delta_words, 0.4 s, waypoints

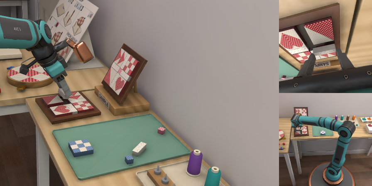R -205 578 1202, 38 90 23, -52 0 86, 56. Camera 635, 4 43 90, 100 -9 0

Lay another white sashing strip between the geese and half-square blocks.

R right 1 down 6 away 1 tipaway 0 close 4
